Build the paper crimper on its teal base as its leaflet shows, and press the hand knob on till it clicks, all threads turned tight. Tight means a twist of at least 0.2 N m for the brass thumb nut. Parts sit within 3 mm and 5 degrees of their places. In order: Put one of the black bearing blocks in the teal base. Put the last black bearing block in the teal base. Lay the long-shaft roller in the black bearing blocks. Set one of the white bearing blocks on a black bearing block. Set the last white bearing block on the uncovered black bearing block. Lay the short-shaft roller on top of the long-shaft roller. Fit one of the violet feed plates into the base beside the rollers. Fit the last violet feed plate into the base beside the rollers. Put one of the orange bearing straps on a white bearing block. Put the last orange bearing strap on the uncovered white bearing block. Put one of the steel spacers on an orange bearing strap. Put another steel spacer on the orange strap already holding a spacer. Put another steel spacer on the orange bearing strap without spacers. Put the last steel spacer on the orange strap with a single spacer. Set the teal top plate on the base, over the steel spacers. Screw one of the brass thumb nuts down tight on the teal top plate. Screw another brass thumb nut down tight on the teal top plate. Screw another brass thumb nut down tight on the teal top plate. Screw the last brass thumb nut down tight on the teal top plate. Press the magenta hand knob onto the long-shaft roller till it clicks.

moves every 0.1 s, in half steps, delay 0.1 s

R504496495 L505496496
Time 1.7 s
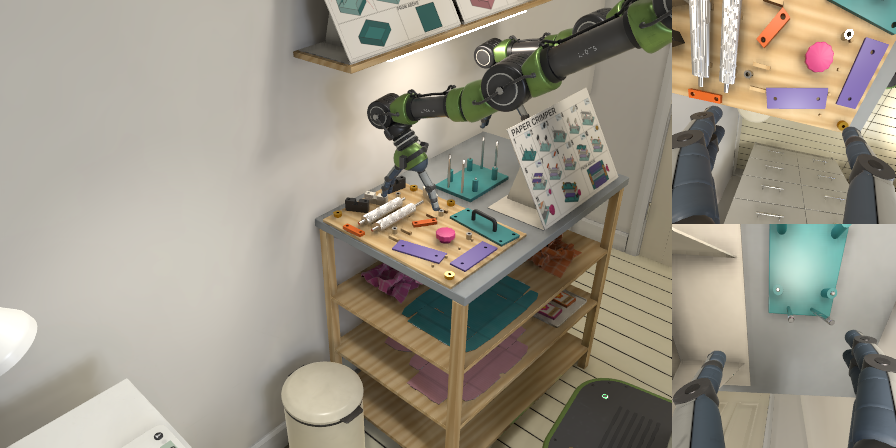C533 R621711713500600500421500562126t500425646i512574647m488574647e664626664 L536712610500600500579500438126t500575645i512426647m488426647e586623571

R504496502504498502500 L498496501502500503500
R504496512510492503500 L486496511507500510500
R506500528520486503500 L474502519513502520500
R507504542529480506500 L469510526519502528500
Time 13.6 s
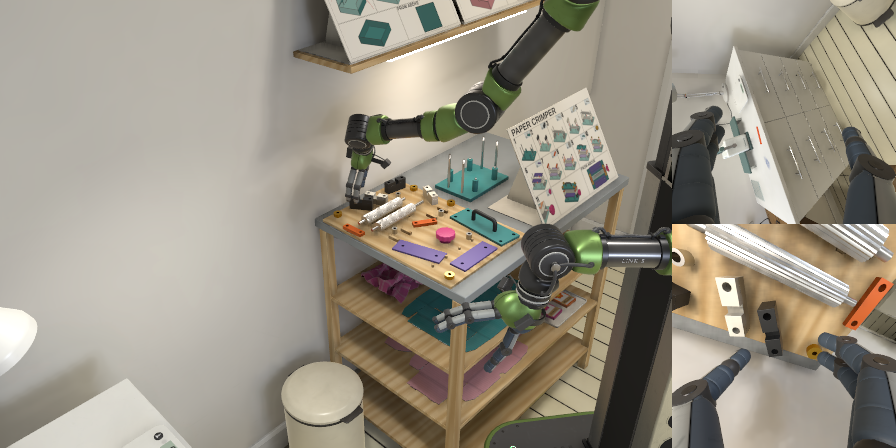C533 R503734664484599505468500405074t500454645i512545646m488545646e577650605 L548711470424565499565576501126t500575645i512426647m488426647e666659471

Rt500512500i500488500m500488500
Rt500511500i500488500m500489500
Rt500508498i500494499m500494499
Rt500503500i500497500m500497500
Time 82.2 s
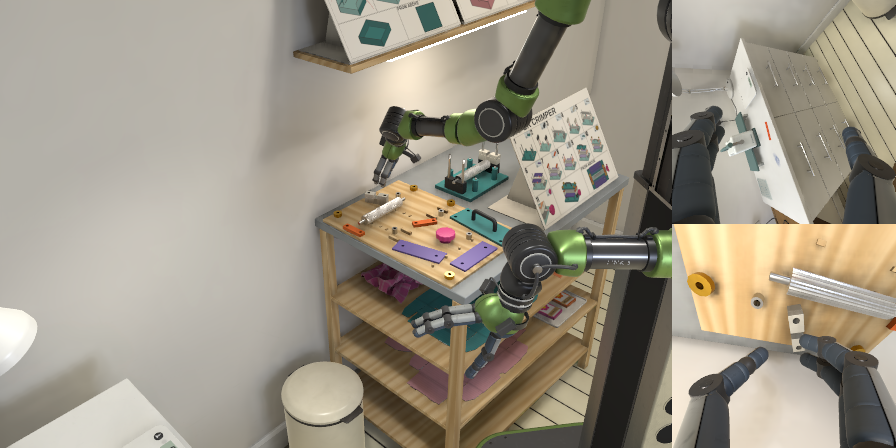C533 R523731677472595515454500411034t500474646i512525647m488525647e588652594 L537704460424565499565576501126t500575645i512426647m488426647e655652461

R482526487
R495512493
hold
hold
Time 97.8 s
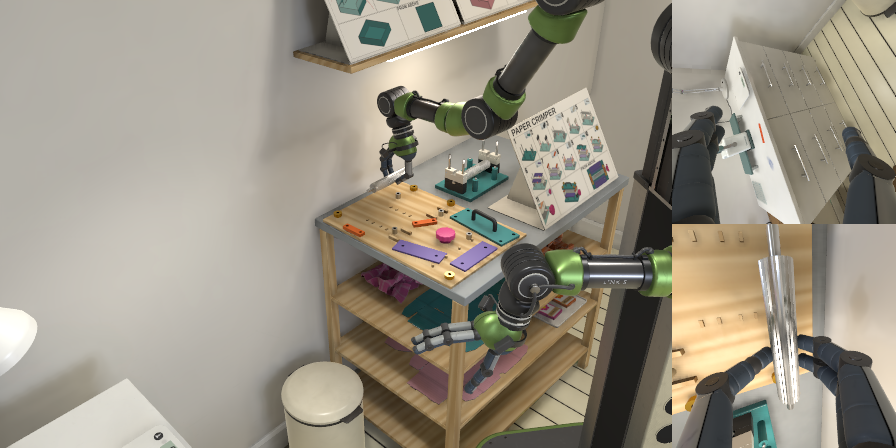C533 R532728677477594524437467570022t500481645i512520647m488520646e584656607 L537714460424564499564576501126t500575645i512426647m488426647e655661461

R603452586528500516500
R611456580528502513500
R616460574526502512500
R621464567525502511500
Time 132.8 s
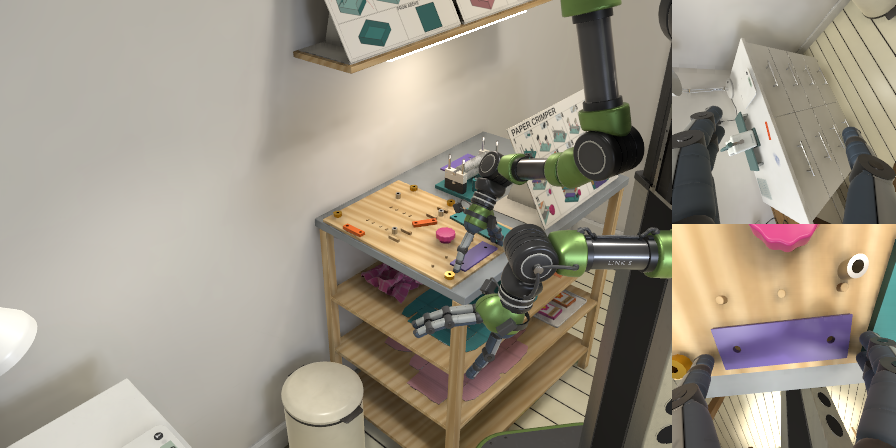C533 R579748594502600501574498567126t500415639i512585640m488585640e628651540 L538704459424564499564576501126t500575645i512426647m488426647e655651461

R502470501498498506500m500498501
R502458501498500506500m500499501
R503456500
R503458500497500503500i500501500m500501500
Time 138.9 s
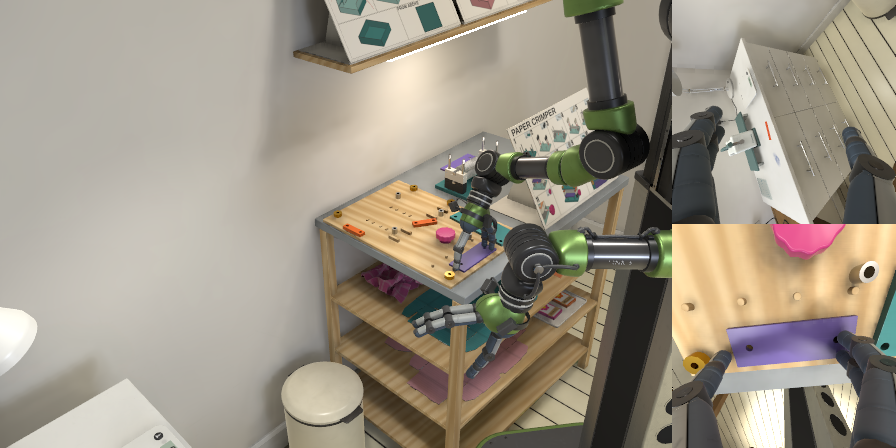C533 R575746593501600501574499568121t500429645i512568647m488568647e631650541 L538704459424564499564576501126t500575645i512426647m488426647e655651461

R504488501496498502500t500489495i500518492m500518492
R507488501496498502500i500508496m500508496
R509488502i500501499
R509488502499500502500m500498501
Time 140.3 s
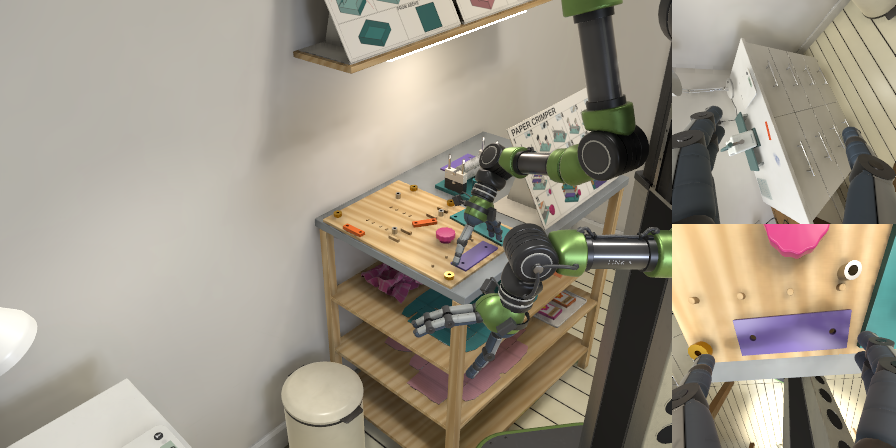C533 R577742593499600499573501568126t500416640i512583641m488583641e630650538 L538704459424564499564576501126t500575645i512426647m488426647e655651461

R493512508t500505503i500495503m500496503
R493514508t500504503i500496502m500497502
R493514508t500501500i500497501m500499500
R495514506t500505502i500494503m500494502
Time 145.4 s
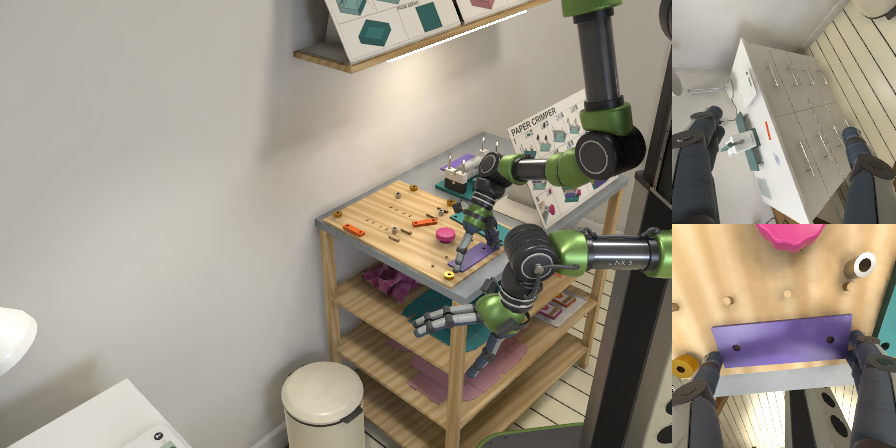C533 R577748594500600500575500566126t500423644i512576646m488576646e629651540 L538704459424564499564576501126t500575645i512426647m488426647e655651461

R488448535502502494500
R479440564505500488500
R473436593507498482500
R470440614508500478500
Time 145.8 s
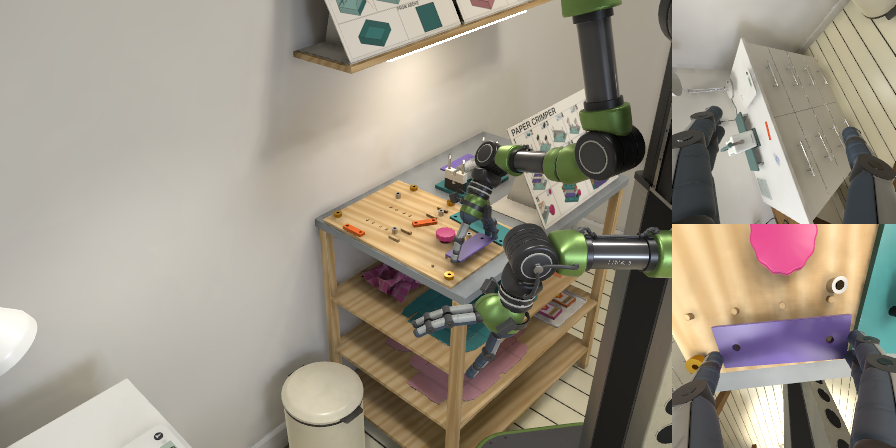C533 R576741598503600501575497566126t500423644i512575646m488575646e629651541 L538704459424564499564576501126t500575645i512426647m488426647e655651461

R473444627508500475500
R479450632508500475500
R486454636508500475500
R499458636510500477500
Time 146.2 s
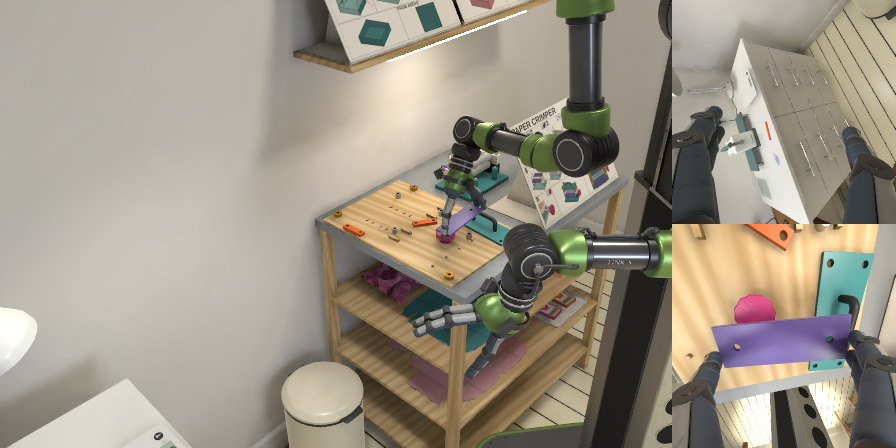C533 R571731618516598506574484566126t500423644i512575646m488575646e620656555 L538704460424564499564576501126t500575645i512426647m488426647e655651461

R513460635511500478500
R528464633513498479500
R545466629514498481500
R562470624514498483500
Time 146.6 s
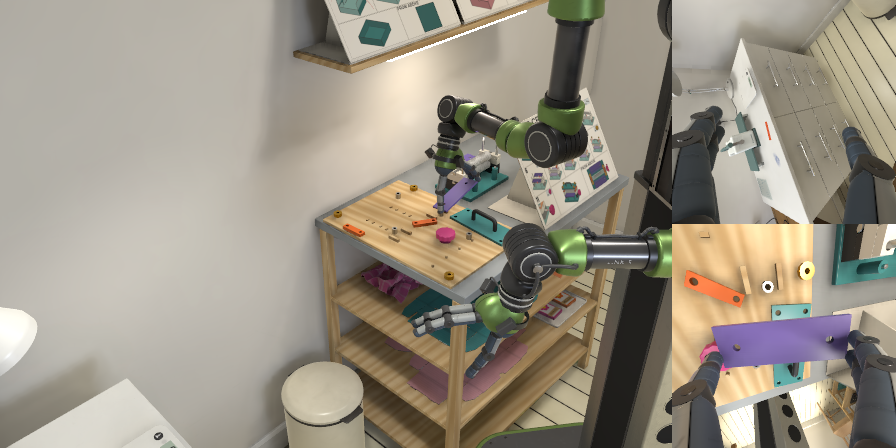C533 R573725641529595512571471565126t500423644i512575646m488575646e611657571 L537704460424565499564576501126t500575645i512426647m488426647e655651461

R575474618512498486500
R588478610511498491500
R594482605510498495500
R601486600506498502500
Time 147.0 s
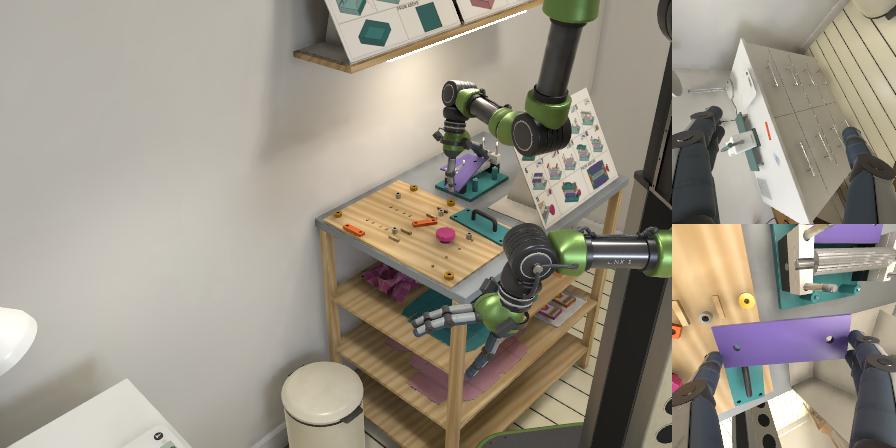C533 R584720662536591518567461563126t500423644i512575646m488575646e606657582 L537704460424565499564576501126t500575645i512426647m488426647e655651461

R604490597501498511500
R590496588492498522500
R573504578485498532500
R547512562477498539500
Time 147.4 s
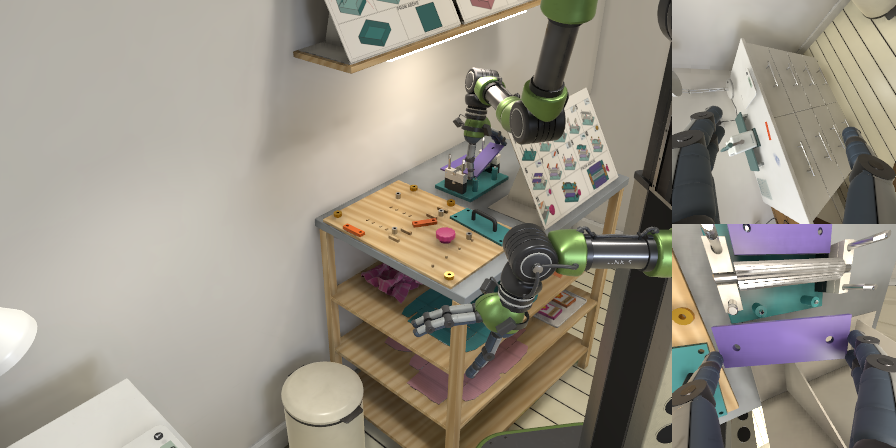C533 R600719679531593519568464564126t500423644i512575646m488575646e607654594 L538704460424564499564576501126t500575645i512426647m488426647e655651461

R526522546476500540500
R508538531476500537500
R499556520481500531500
R496560507487500521500
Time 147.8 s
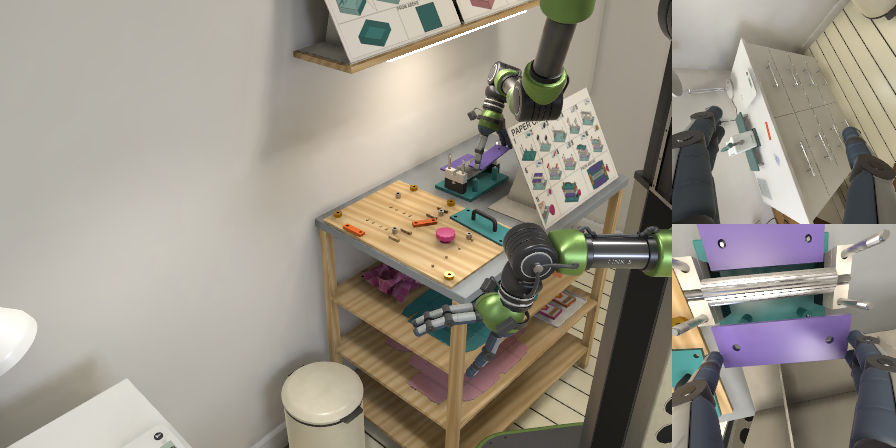C533 R606722687512599508573486567126t500423644i512575646m488575646e612648612 L538704460424564499564576501126t500575645i512426647m488426647e655651461

R497554500
R500534497
R500516497
hold
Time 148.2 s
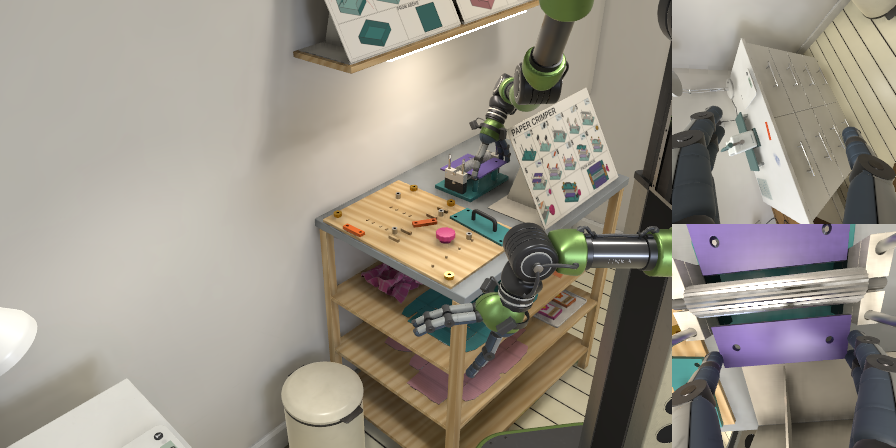C533 R605732689501600500574500568126t500423644i512575646m488575646e614643621 L538704460424564499564576501126t500575645i512426647m488426647e655651461

Rt500511504i500493502
hold
hold
hold
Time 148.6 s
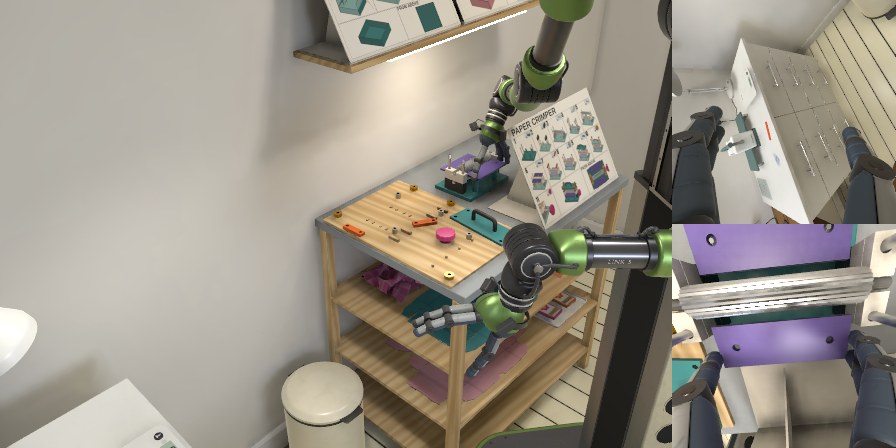C533 R605733689501600500574499568126t500423644i512575646m488575646e614642622 L538704460424564499564576501126t500575645i512426647m488426647e655651461

hold
R500498497
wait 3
R498500499496500499500
R496504499494498498500
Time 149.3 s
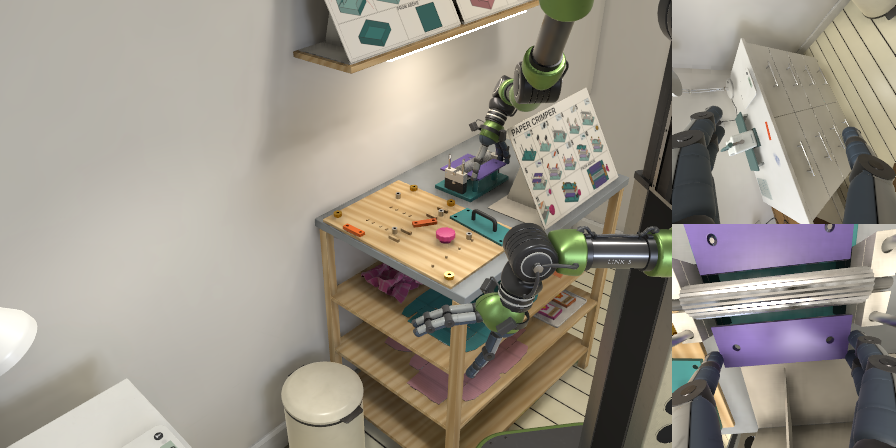C533 R605733689501600500574499568126t500423644i512576645m488575646e613643621 L538704460424564499564576501126t500575645i512426647m488426647e655651461

R497506500
R498508499
R501508498
R501506498
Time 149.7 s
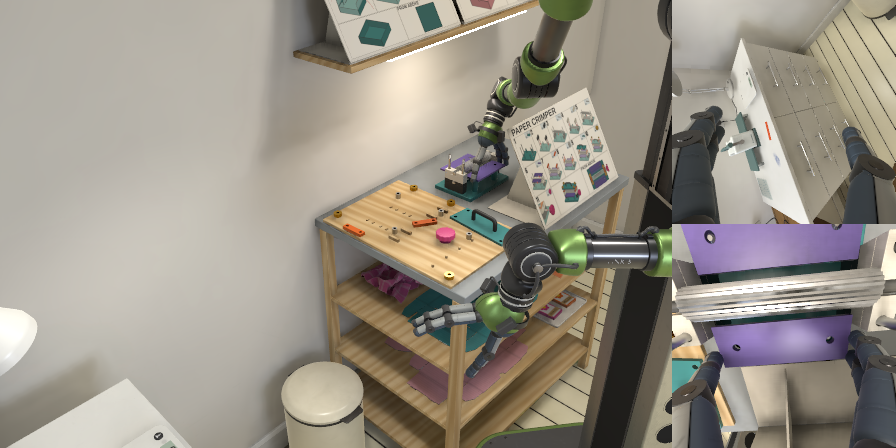C533 R604735689502600498573500568126t500423644i512576645m488575646e613640625 L538704460424564499564576501126t500575645i512426647m488426647e655651461

R501506498
R501506498
hold
hold
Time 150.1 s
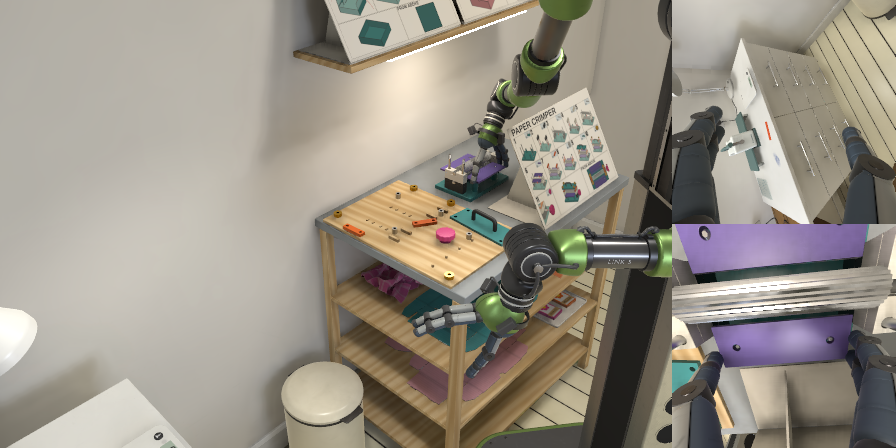C533 R604736689502600498573500568126t500423644i512576645m488575646e613639626 L538704460424564499564576501126t500575645i512426647m488426647e655651461

hold
R500498497
hold
Rt500508504i500494503m500493503
Rt500503501i500498501m500498501
R501500498t500499500i500501500m500501500
Rt500498499i500502499m500502499
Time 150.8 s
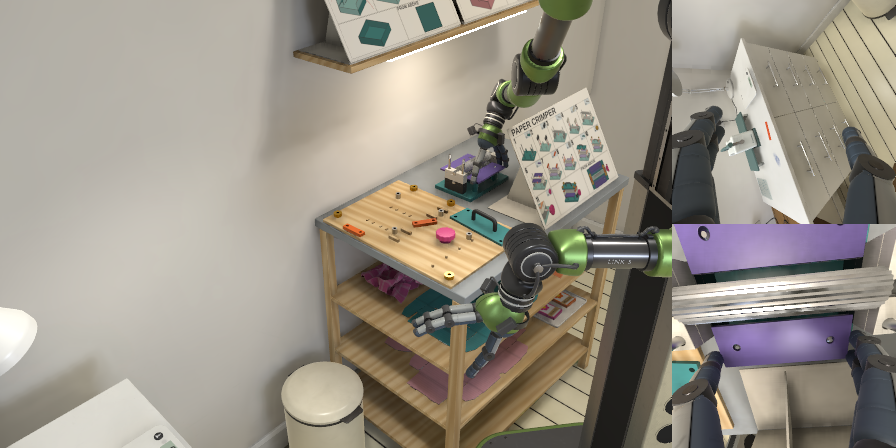C533 R604736689502600498573500568126t500423645i512576645m488576646e613639626 L538704460424564499564576501126t500575645i512426647m488426647e655651461

R501494498t500497499i500503498m500503498
R501474498t500496498i500504497m500504497
R500450497t500492495i500507496m500506496
R500422497t500494496i500504497
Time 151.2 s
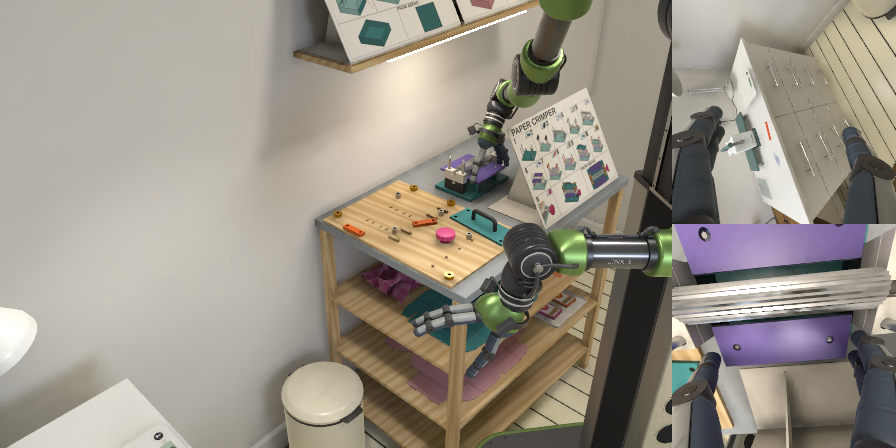C533 R604735689502600498573500568126t500420643i512579644m488579644e613640626 L538704460424564499564576501126t500575645i512426647m488426647e655651461

R500406497t500497497i500503498
R500412497t500500499
R503428497
R503456497
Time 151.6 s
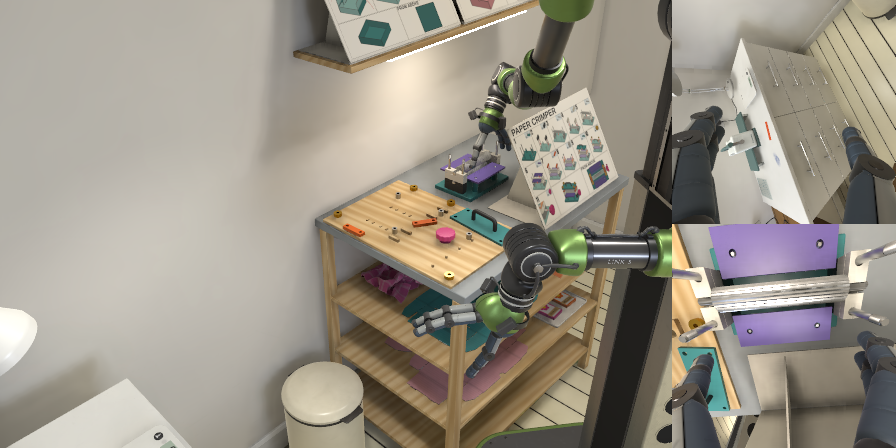C533 R604724689502600498573500568126t500415639i512583641m488583641e613644618 L538704460424564499564576501126t500575645i512426647m488426647e655651461

hold
hold
hold
hold
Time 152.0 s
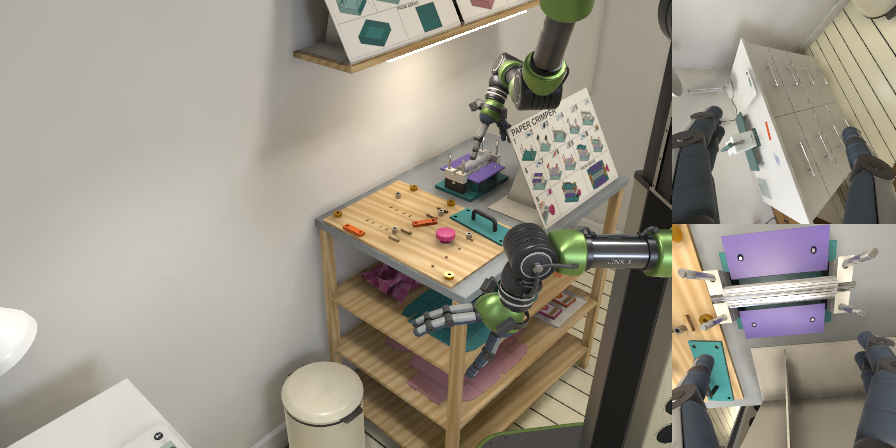C533 R605717689502600498573500568126t500415639i512583641m488584641e613645617 L538704460424564499564576501126t500575645i512426647m488426647e655651461

R500498497
Rt500500501
Rt500503503i500498502m500497502
Rt500506504i500494504m500494504
Rt500509505i500491505m500491505
Rt500508504i500492504
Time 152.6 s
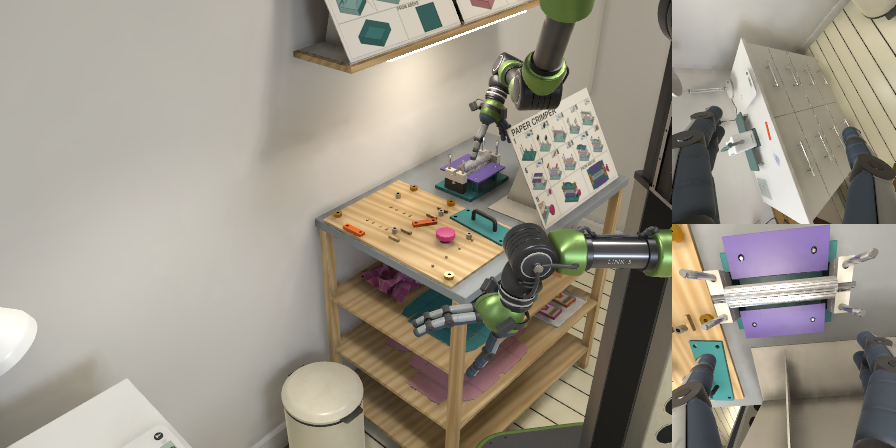C533 R604717689502600498573500568126t500417641i512582642m488582642e613645617 L538704460424564499564576501126t500575645i512426647m488426647e655651461

hold
Rt500502501
Ri500499501m500499501
hold
R491494495t500509500i500490500m500490500
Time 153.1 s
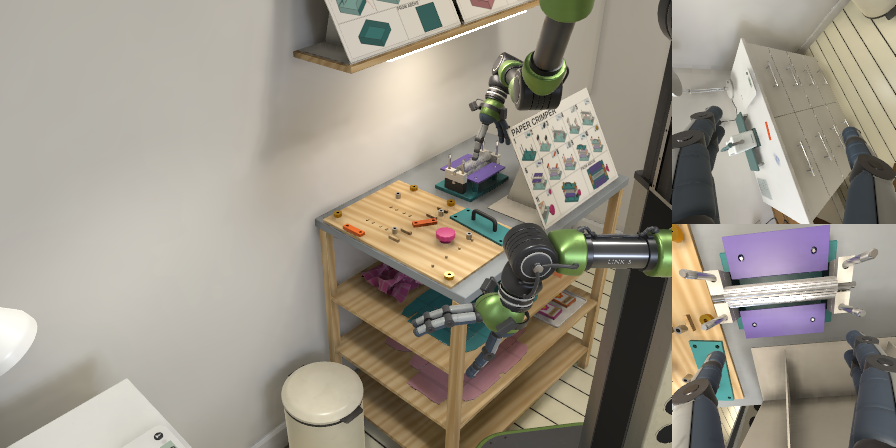C533 R604717689502600498573500568126t500425645i512574646m488575646e613645617 L538704460424564499564576501126t500575645i512426647m488426647e655651461

R473490485503500500500t500513500i500487500m500487500
R447486473507500498500t500512500i500489500m500489500
R420488458511500496500t500511500i500489500m500489500
R398490447514500496500t500512500i500488500m500488500
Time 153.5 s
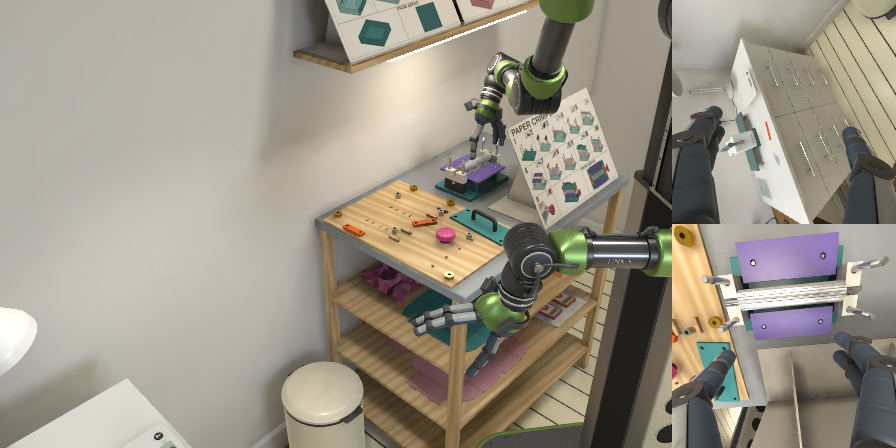C533 R599715687502600500573498568107t500438646i512562647m488562647e611647614 L538704460424564499564576501126t500575645i512426647m488426647e655651461

R385494438514500496500t500512500i500489500m500489500
R380498434511500496500t500511500i500489500m500489500
R379500433508500497500t500511500i500488500m500488500
R381504432t500512500i500488500m500488500
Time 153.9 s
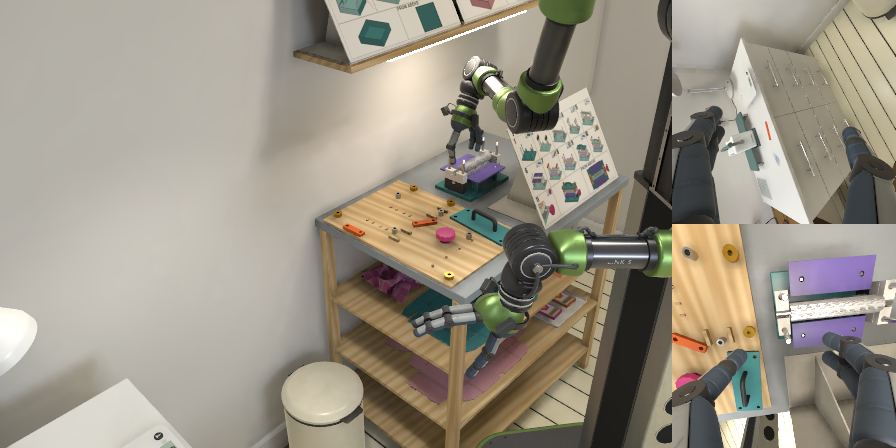C533 R580714677506600507573491568080t500451646i512548647m488548647e606652601 L537704460424565499565576501126t500575645i512426647m488426647e655651461

R383506431t500511500i500488500m500488500
R384510429497500500500t500512500i500488500m500488500
R383514428494500500500t500512500i500488500m500488500
R384516426493498502500t500501500i500499500m500499500
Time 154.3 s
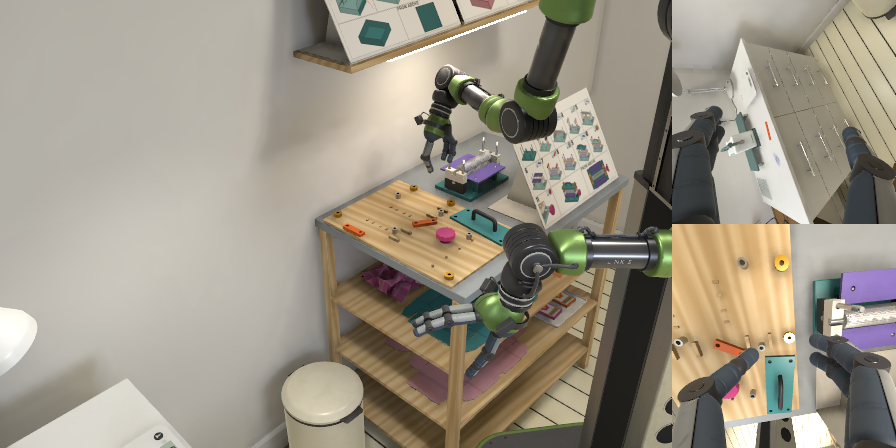C533 R560716666507599508573490568052t500465646i512534647m488534647e602654594 L538704460424564499564576501126t500575645i512426647m488426647e655651461

R385520428493498502500t500505499i500496499m500496499
R387522426492500503500t500504500i500496500m500496500
R387524429492500503500
R387526429493500505500t500504500i500496500m500495500
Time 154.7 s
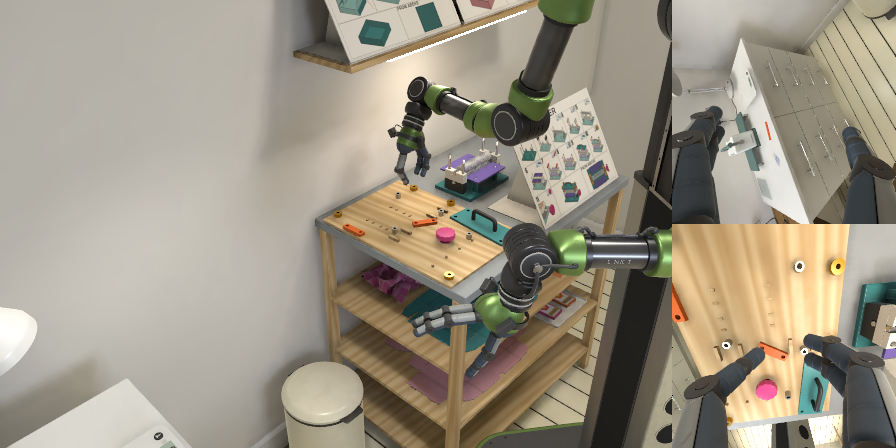C533 R543719655507600504572492568042t500470645i512529646m488530646e597654592 L537704460424565499565576501126t500575645i512426647m488426647e655651461

R386528431495500506500t500504499
R388532430496500507500t500501500i500499500m500499500
R389534433498500509500i500499500m500499500
R394540436498500509500
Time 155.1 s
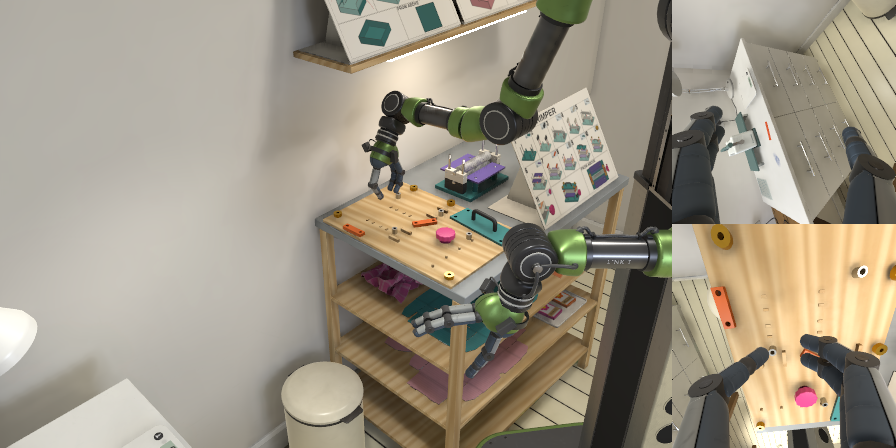C533 R521725642505600501573496569034t500474645i512526647m488525647e591653592 L537704460424565499565576501126t500575645i512426647m488426647e655651461

R403544441498500509500
R423548452
R446544467500500506500
R472534481
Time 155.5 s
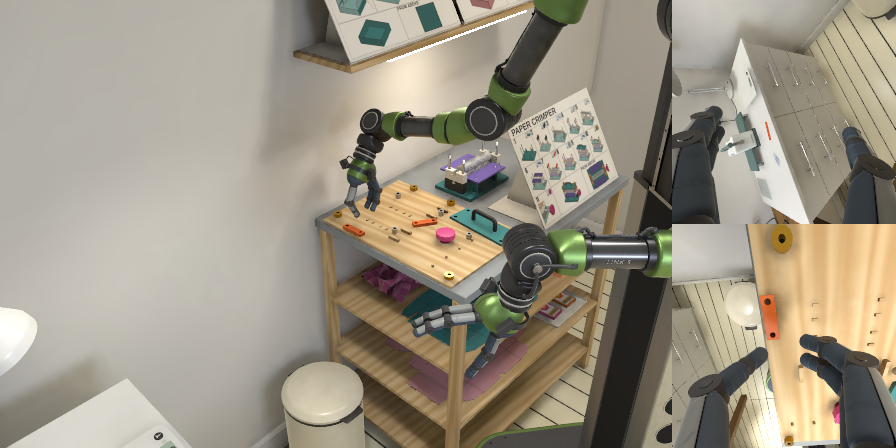C533 R505733633501600500573499569034t500474646i512525647m488525647e582650594 L537704460424565499565576501126t500575645i512426647m488426647e655651461

R489520491
hold
hold
hold
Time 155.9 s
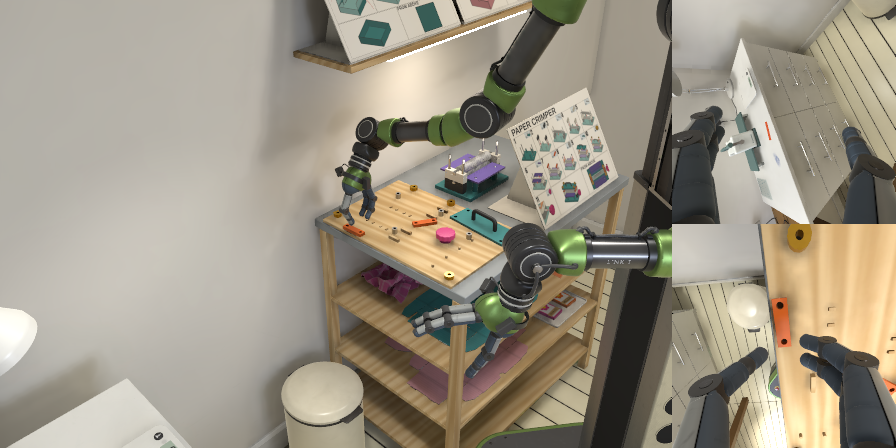C533 R502736631500600500573500569034t500474646i512525647m488525647e579649595 L537704460424564499564576501126t500575645i512426647m488426647e655651461

R501514498500498500500
R501530498
R501542498
R501544498500498500500
R501542498
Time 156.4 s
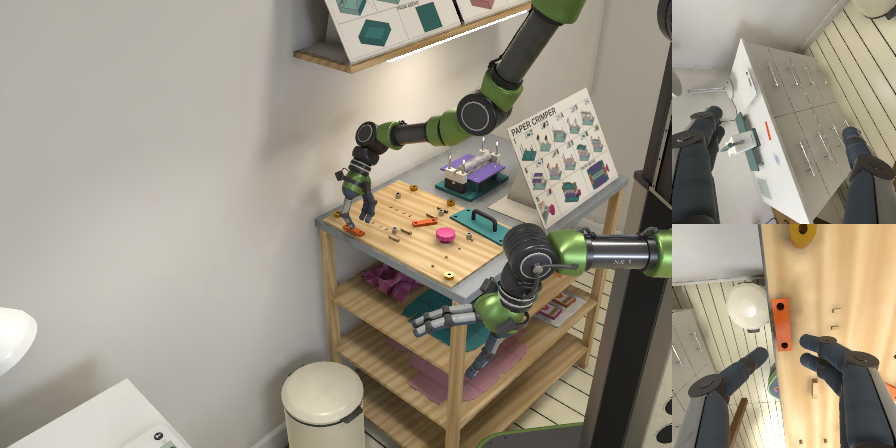C533 R502740631500600500572500569034t500474646i512525647m488525647e577647596 L537704460424565499565576501126t500575645i512426647m488426647e655651461

R503536500
R503522500
hold
hold
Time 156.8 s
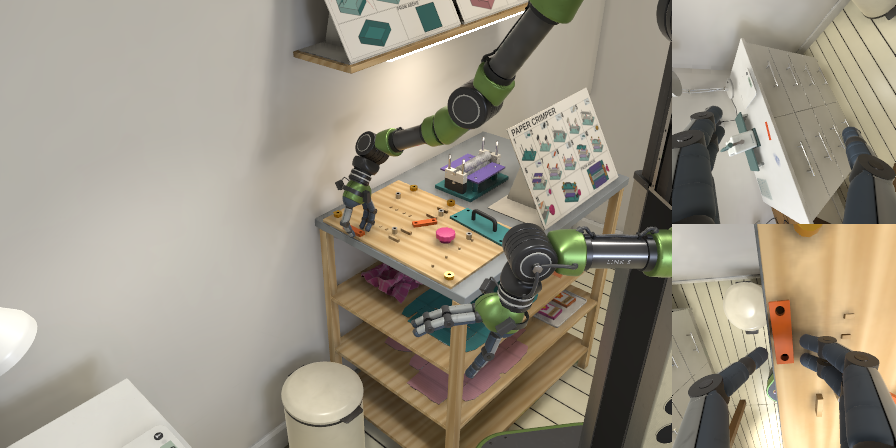C533 R502747631500600500572500570034t500474646i512525647m488525647e573644600 L537704460424565499565576501126t500575645i512426647m488426647e655651461

R503502497
Rm500501500
hold
Rt500505500i500495500m500496500
Ri500496500
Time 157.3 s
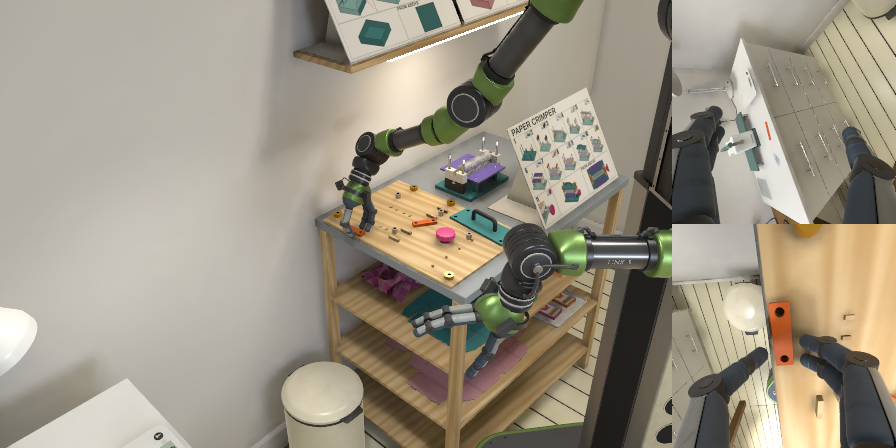C533 R502747631500600500572500570034t500474646i512525646m488525646e572644600 L538704460424564499564576501126t500575645i512426647m488426647e655651461

Rt500505500
Rt500505500i500495500m500496500
Rt500505500m500496500
Rt500505500i500496500m500496500
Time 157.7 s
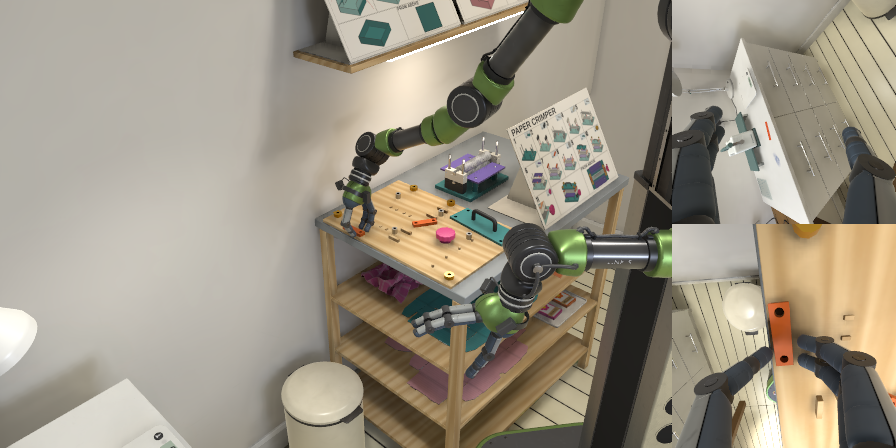C533 R502747631500600500572500570025t500479646i512522646m488522646e572644600 L537704460424564499564576501126t500575645i512426647m488426647e655651461

Rt500505500i500496500m500496500
Rt500505500i500496500m500496500
Rt500501499i500496500m500496500
Rt500503499i500498500m500498500
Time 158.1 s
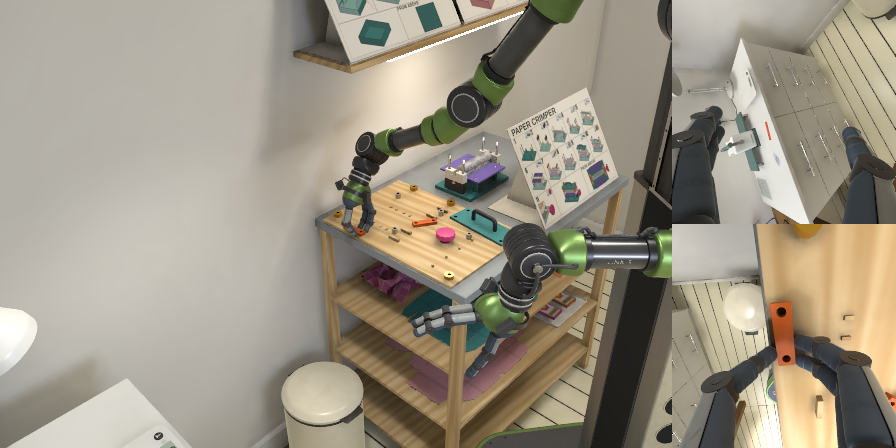C533 R502747631500600500572500570018t500484646i512519646m488519646e572644600 L537704460424564499564576501126t500575645i512426647m488426647e655651461

Rt500508496i500495498m500495498
Rt500513495i500492497m500491497
R503496497t500513495i500490497m500490497
R504484498
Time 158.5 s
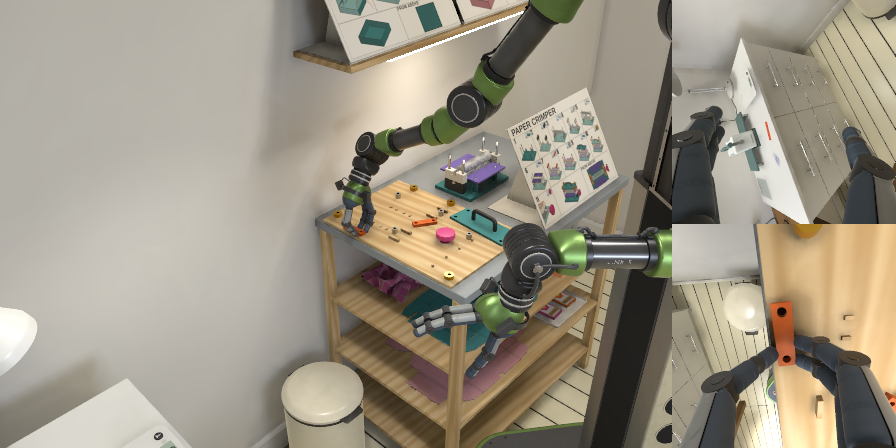C533 R502747631500600500572500570016t500486645i512518646m488519646e572644600 L537704460424565499565576501126t500575645i512426647m488426647e655651461

R506472502500494500500
R508462509502486501500m500490497
R510460519503474503500
R515462531506464502500
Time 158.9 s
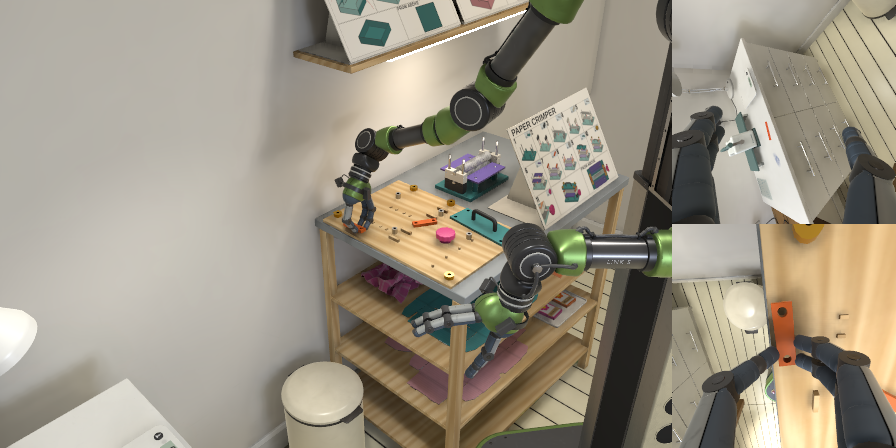C533 R502744632500600500570500572015t500487645i512519647m488519646e575646598 L537704460424565499565576501126t500575645i512426647m488426647e655651461

R517466541507458501500
R521470547507454501500
R522474548507452501500
R524476549507452501500
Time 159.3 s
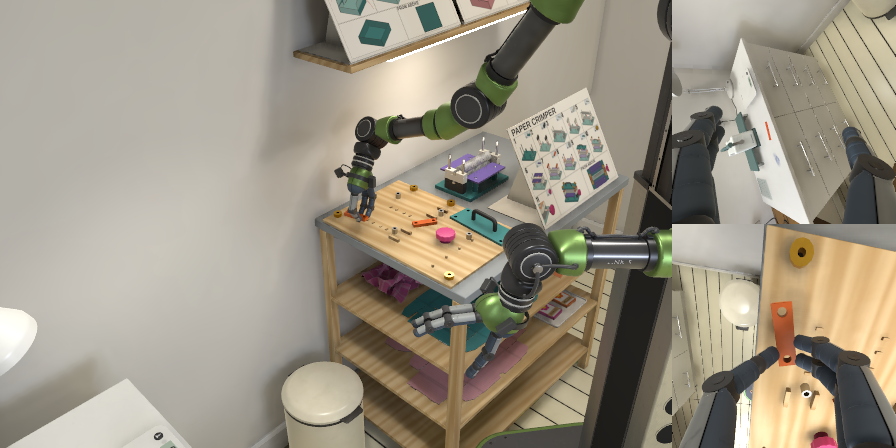C533 R505738638498600504552498585015t500487645i512519647m488519646e575645601 L537704460424565499565576501126t500575645i512426647m488426647e655651461

R526478549508452499500
R528478548508452499500
R528478548507450498500
R529480546505450497500
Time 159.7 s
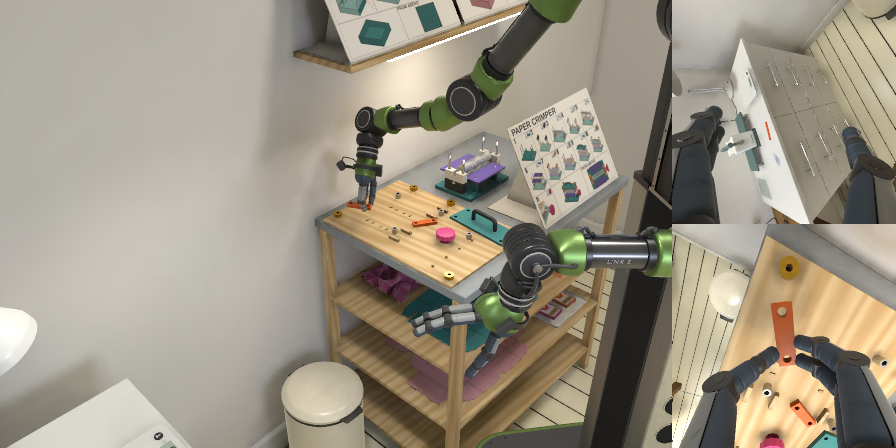C533 R508735647496600508526494596015t500487645i512519647m488519646e573642606 L537704460424565499565576501126t500575645i512426647m488426647e655651461

R529482546507450495500
R532484543507452495500
R531482540505452497500
R533482539505452497500
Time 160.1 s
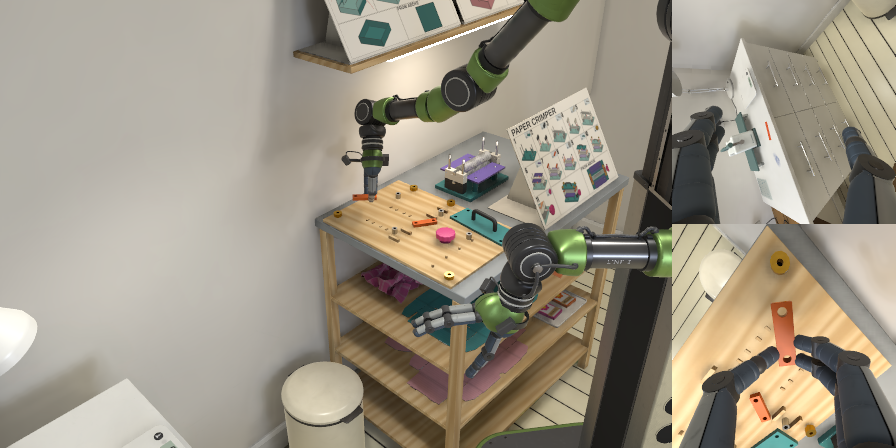C533 R512732654495599510501490600015t500487645i512519647m488519646e571638611 L537704460424565499565576501126t500575645i512426647m488426647e655651461

R536482538504452495500t500510496i500490496m500490496
R538484535505452494500
R537484534505450494500
R538484533502450494500
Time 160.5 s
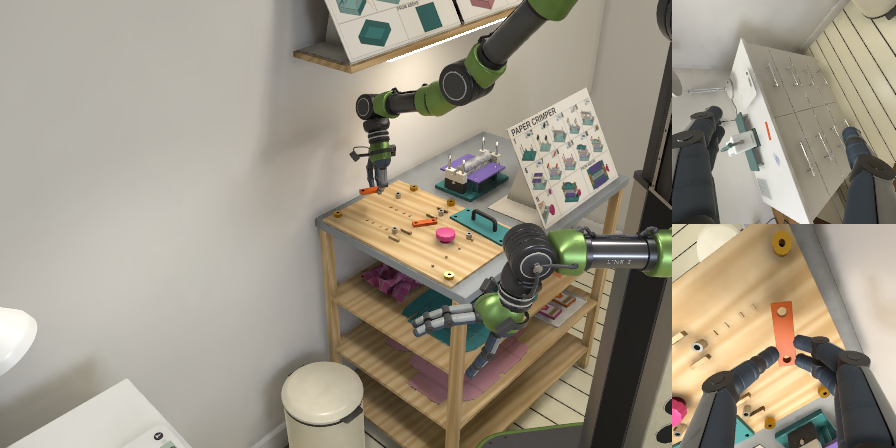C533 R519730661494599511469488594015t500486645i512518646m488518646e570636614 L537704460424564499564576501126t500575645i512426647m488426647e655651461

R530486526501460496500
R521490515501476496500
hold
hold
